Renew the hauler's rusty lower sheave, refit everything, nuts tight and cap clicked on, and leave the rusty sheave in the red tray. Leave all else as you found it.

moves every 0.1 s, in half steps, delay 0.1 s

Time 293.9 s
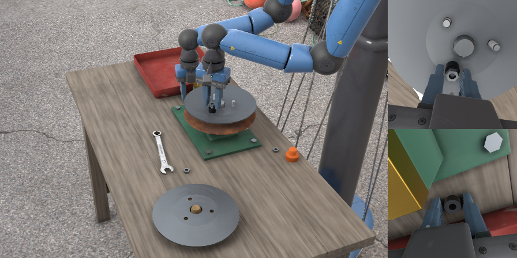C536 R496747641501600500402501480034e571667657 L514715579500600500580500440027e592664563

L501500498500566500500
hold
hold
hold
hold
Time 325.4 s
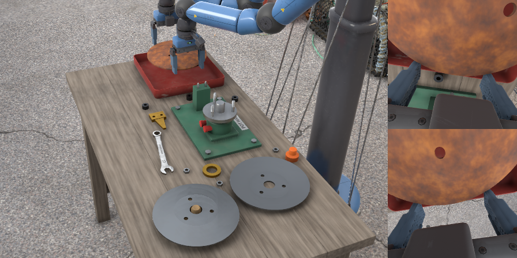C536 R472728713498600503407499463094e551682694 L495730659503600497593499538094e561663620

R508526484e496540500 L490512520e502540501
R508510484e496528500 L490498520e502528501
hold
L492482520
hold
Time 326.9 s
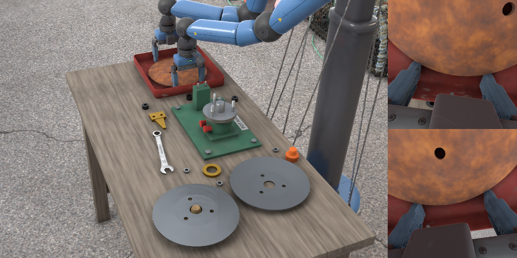C536 R473747714498600503407499463094e552688694 L495747659503600497593499538094e560667621

R504494497 L495490509
R503494499 L496492503
R500496504 L498496499
R499498506 L500500496
hold
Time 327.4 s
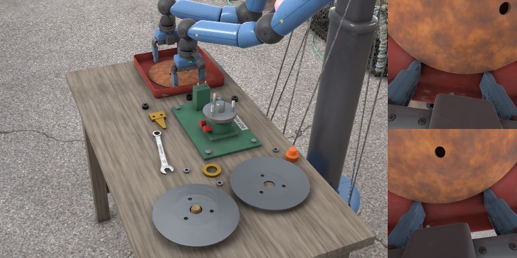C536 R473747714499600501407499463094e551687695 L495746660501600499593500537094e561668620

R499500502 L499500497
hold
R500498500
hold
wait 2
R501498498
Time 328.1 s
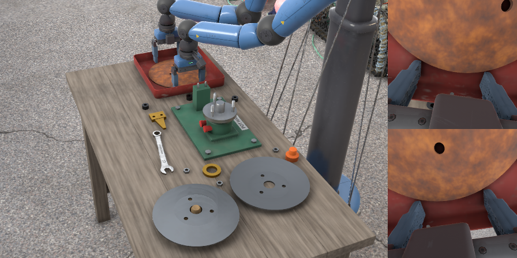C536 R473746715499600500407499463094e550687695 L495747659500600500593500537094e562669619

hold
R500498500
R500498500
hold
R500488500 L500488500
R500466500 L500468500
R501454498 L501454498
R501454494 L500448496
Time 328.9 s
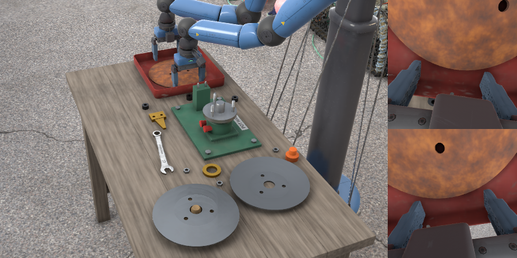C536 R472741715499600500407499463094e550687695 L495742659500600500593500537094e563670618

R502462479 L495450488
R502474452 L488456476
R504482426 L482464461
R507484404 L476470447
R506484393 L472474432
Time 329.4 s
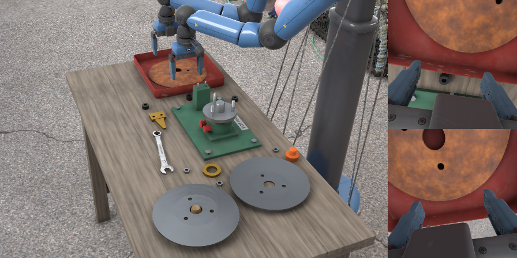C536 R473733702499600500407500463094e553688691 L492730652500600500593500537094e562671614

R508484389 L469476421
R507486391 L469480412
R507488391 L468482405
R505486390498500499500 L473484400
R505486390 L475486400
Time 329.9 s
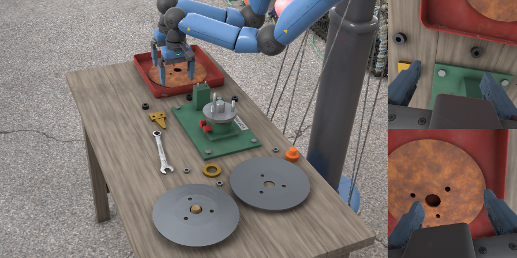C536 R475730675499600501407500463094e553688687 L484725631500600500593500537094e560672606

R505488390 L481490398
R507488391 L486492396
R507488391 L491492396
R507488391 L497492397
R505488390 L502494395
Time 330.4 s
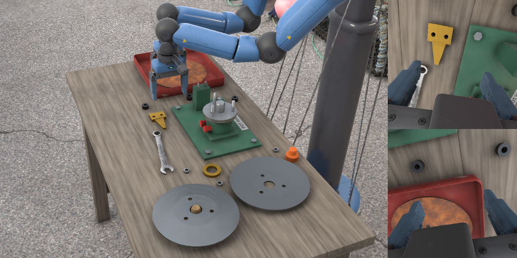C536 R478726641500600501407500463094e546685676 L479721599500600500593500537094e559673592

R505488390 L507496395
R507488391 L513498396
R507488391 L517498396500498500500
R507486391 L524496397
R507486391 L529496400
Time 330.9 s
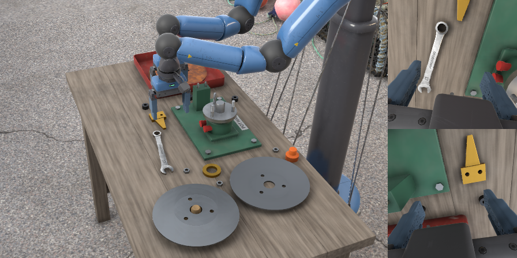C536 R480723611500600501407500463094e538678660 L483721570500600501593500537094e561674581

R506488393 L532498402
R506488397 L536500404
R505490412 L541500404
R504492435 L546498407
R503496463 L548498410
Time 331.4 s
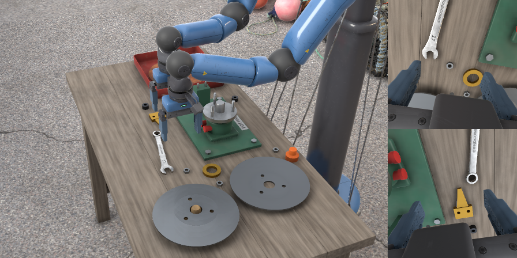C536 R482720584500600501407500463094e533667644 L493720543500600501593500538094e567676571

R500498487 L550498416
R501498498500498500500 L543498430
L532500451
L519500472
R499500502 L508500488
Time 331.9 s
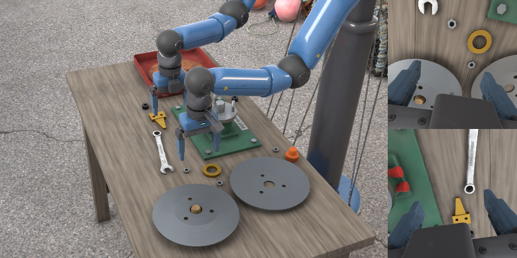C536 R482720580500600501407500462094e532666642 L505720524500600501593500538094e571677565

hold
hold
hold
hold
hold
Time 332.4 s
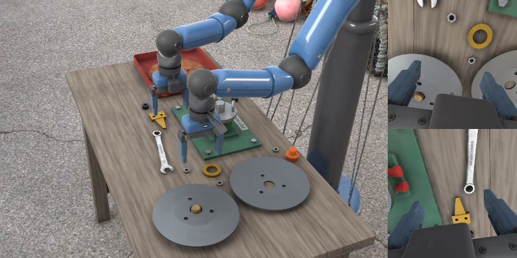C536 R482720580500600500407500462094e532666642 L505720524500600500593500538094e571677565

B502506500
B505518500
B508531500
B511541500
B513550501
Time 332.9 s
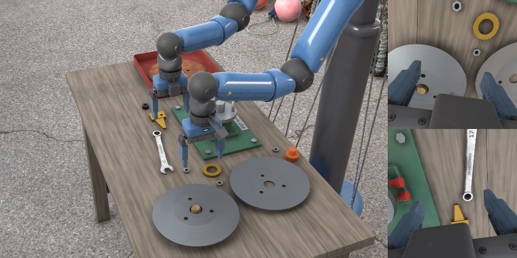C536 R483720569500600500407500462094e534666630 L506720512500600500593500538094e573677553

R502502492500500500500 B515556501
R501500498 B516559500
B516559500
B515557500
B514552501
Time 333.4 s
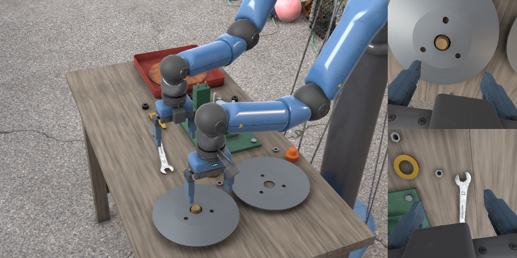C536 R487720535500600500407500462094e538666597 L511720478500600500593500538094e577677520

B512546501
B510537500
B507526500
B504514500
hold
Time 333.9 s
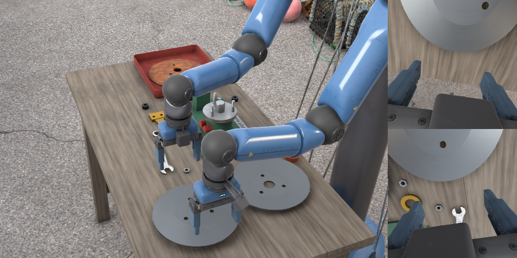C536 R490720515500600500408500462094e540666579 L514721458500600501593499538094e579677502

hold
hold
hold
hold
hold
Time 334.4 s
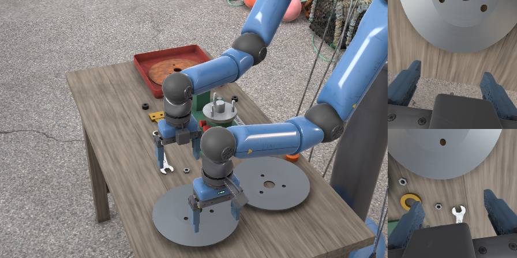C536 R490720517500600500407500462094e540666579 L513720460500600500593500538094e580677501

hold
hold
hold
hold
R502518501 L500516500
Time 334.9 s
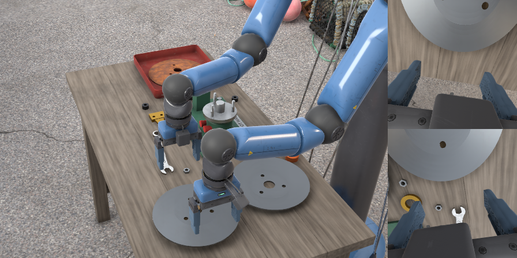C536 R490720516500600500407500462094e540666578 L513720460500600500593500538094e580677501

R502538501 L501538498
R502558501 L502556501
R501568503 L501566503
R501568503 L501568503
R501560503 L499560502
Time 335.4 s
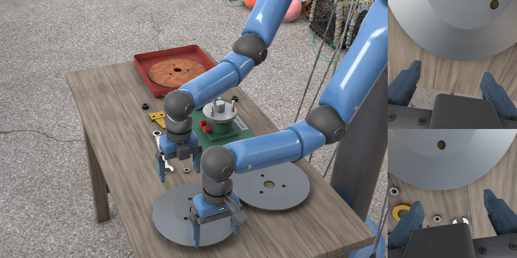C536 R490734517500600500407500462094e540666578 L513734460501600500593499538094e581677502

R500544500 L500546500
R501530498 L500532500
R505516491 L498516508
R507504486 L496502516
R506498483 L494498517
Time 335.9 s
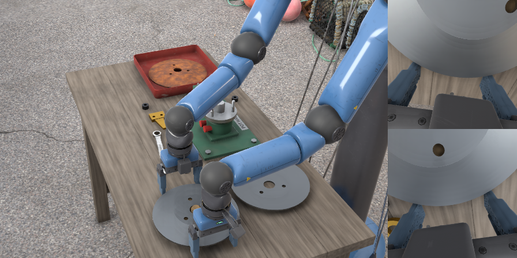C536 R491744515500600500407500462094e539664576 L513743461501600500593499538094e581678502

R506498483 L493498519
R507498481 L492498520
hold
hold
R507496481
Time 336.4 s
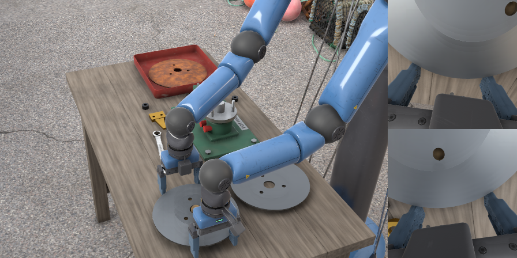C536 R491743515499600502407500462094e538662575 L513743461501600498592500538094e581678503

R507488481e501488494 L492490520e498492504
R507474481e501472494 L492476520e498476504
R508452480494500499500e503460495 L490456520e499462502
R508434480e504458497 L493440519e499458502
R510432480e504458497 L494438520e499458502
R510438480e502456496 L494446520e499458502
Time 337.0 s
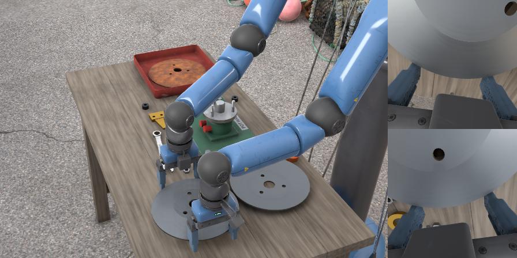C536 R491735516500600503407501463094e539654575 L513735461502600498593499538094e581669503

R508444480e501454494 L493452519e499458502
R507444479e501454494 L491452518e499458502
R507446479e501454494 L491452518e499458502
R507452479e499452493 L493458519e499458502
R508468480e498462490 L494472520e499470502
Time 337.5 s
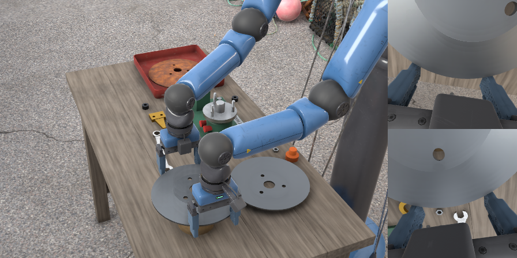C536 R491724516500600503407501463094e539642575 L513723461502600498593499538094e581657503

hold
hold
hold
hold
L493492519
